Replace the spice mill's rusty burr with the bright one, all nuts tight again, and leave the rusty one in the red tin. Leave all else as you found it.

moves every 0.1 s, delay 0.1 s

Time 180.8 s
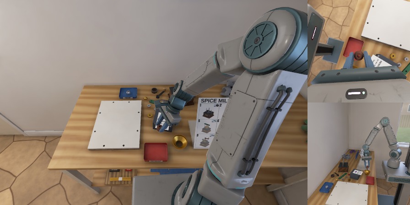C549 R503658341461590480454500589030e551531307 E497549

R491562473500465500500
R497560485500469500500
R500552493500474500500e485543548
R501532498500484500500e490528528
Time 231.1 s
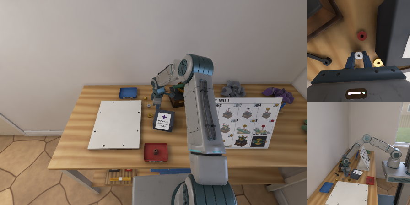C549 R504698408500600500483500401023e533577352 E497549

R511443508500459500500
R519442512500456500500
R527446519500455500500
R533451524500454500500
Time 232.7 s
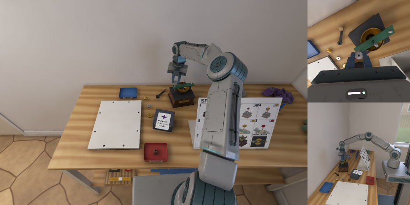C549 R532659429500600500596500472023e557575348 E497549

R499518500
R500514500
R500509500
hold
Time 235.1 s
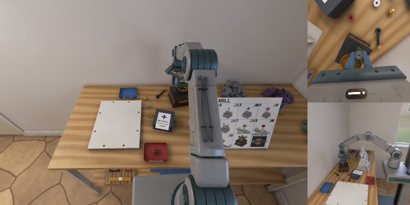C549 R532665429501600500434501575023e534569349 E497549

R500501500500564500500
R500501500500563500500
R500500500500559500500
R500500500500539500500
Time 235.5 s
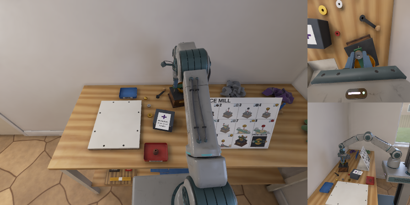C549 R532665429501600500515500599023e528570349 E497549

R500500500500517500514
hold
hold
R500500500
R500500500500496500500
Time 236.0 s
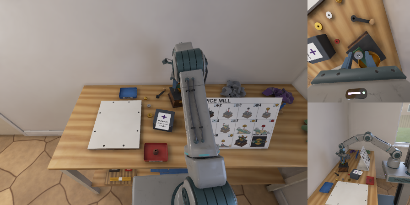C549 R532665429501600500539500592037e525570348 E497549

R500500500500476500500
R500500501500454500500
R500500501500441500500
R500500501500439500500
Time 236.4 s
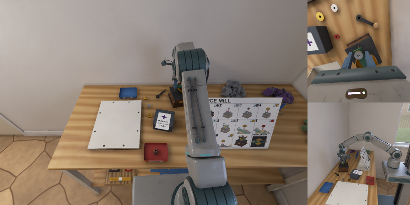C549 R532665429501600500509500600037e527570349 E497549

R500500500501439500500
R500500500501439500500
R500500500500439500500
R499500500499439500500
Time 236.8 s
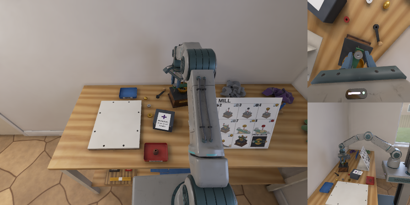C549 R532665429501600501431500572037e533569348 E497549

R499500500500439500500
R500500500500439500500
R500500500500439500500
R500500500500438500500
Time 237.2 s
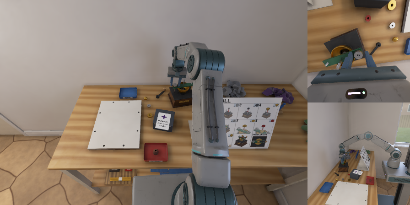C549 R532665429500600500400500495037e539570349 E497549

R500500499500438500500
R500500499500439500500e517505500
R500501499500439499500
R500501500500439500500
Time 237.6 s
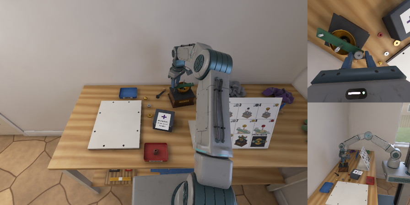C549 R532665429500600500439500421037e546571349 E497549

R500500500500439500500
R500500500500439500500
R500500500500439500500
R500500500500439500500
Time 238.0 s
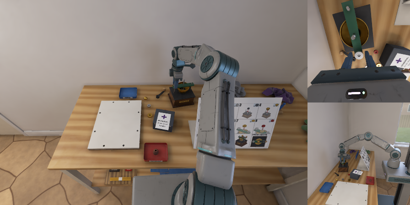C549 R532665429500600500520500402037e551574349 E497549

R500500500500439500500
R500500500500443500500
R500500500501463500500
R500500500501484500500
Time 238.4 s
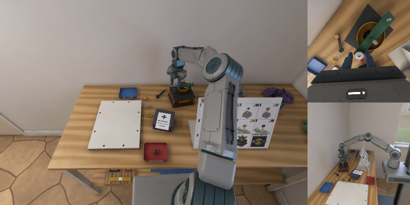C549 R532665429500600500586500449037e556577349 E497549

R500500500500497500500
R500500500
hold
R500500499500500500463
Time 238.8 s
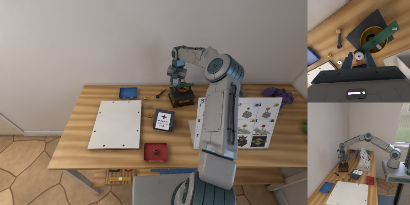C549 R532665429500600500592500461037e556577349 E497549

hold
hold
hold
R499500501500514500500e501501500
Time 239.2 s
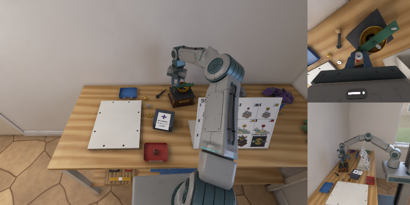C549 R532665429500600500592500462023e556577349 E497549

R499500500500537500500
R499500500500555500500
R499500500500562500500
R499500501500563500500
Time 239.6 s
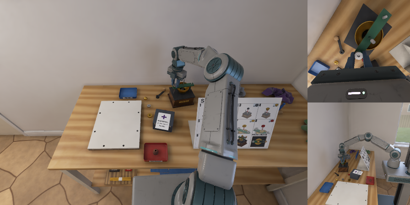C549 R532666429500600500568500427023e555576349 E497549

R499500501500563500500
R499500501501563500500
R499500501501562500500
R499500501500562500500
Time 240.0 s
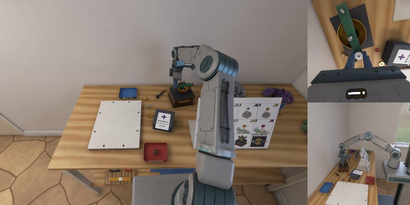C549 R532666429500600500487500401023e549573349 E497549

R499500501500563500500
R499500501500563500500
R499500501500563500500
R499500501500563500500
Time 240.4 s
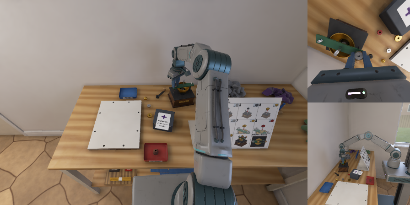C549 R532666429500600500415500447023e543571349 E497549

R499500501500563500500
R499500501500563500500
R499500501500563500500e488499500
R499500501500562500500
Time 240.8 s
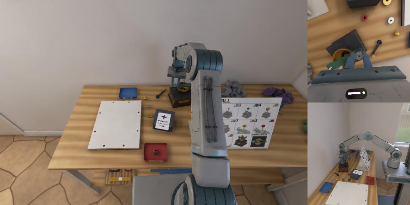C549 R532666429500600500405500531023e536570349 E497549

R499500501500562500500
R500500501500563500500
R500500501500563500500
R500500501500563500500
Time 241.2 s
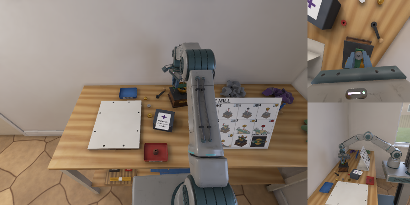C549 R532666429500600500463500593023e531570349 E497549

R500500501500563500500
R499500501500550500500
R499500501500526500500
R499500501500508500514
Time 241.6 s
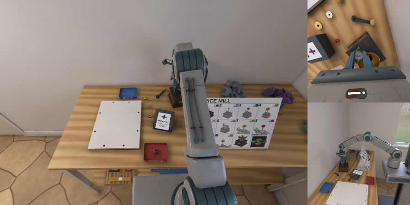C549 R532666429500600500543500590023e525570349 E497549

hold
R500500500
hold
R501500499500486500500
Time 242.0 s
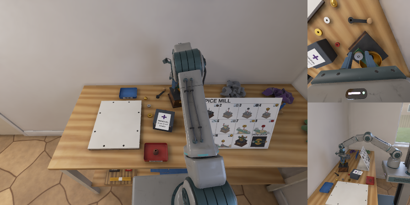C549 R532666429500600500550500587037e524571349 E497549

R500500500500464500500
R501500500500446500500
R501500500500440500500
R500500500500439500500
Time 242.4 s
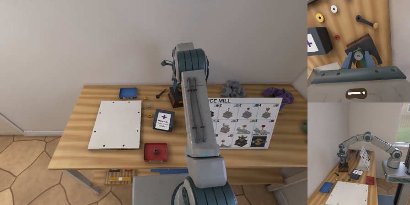C549 R532666429500600500510500600037e527570349 E497549

R499499500500439500500
R500499500500439500500
R501500500500439500500
R500500500500439500500
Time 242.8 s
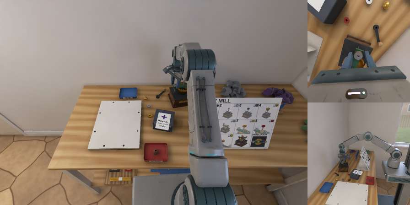C549 R532666429500600500431500573037e533570349 E497549

R500500500500438500500
R500500500500438500500
R500500500500439500500e519504500
R500500500500439500500
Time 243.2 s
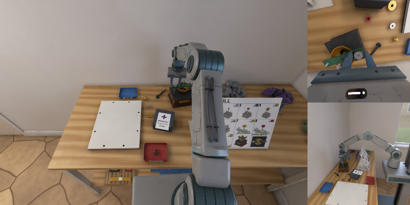C549 R532666429500600500400500495037e539570349 E497549

R500500499500439500500
R500500499500439500500
R500500500500439500500
R500500500500439500500
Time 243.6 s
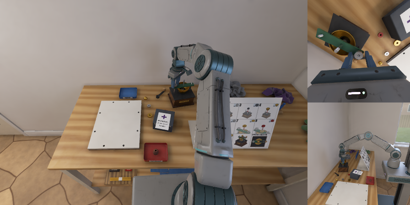C549 R532665429500600500438500421037e546572349 E497549

R500500500500439500500
R500500500500439500500
R500501500500439500500
R500500500500452500500
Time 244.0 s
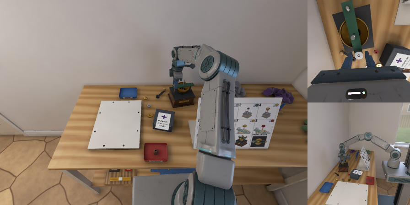C549 R532666429500600500519500402037e551574349 E497549

R500500500500474500500
hold
hold
hold
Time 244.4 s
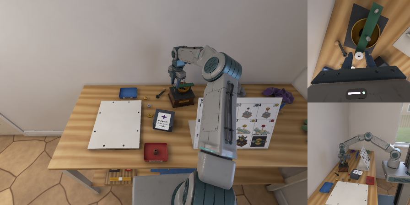C549 R532666429500600500559500420037e554576349 E497549

R500500500500477500500
R500500500500457500500
R501500500500464500500
R501499500500485500500
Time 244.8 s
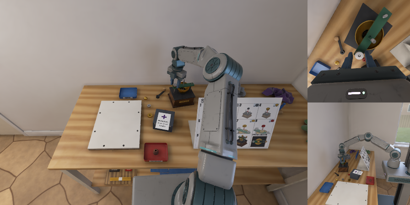C549 R532666429500600500580500440037e555577349 E497549

R499500499500497500500
hold
R500500500
R501499500500500500463
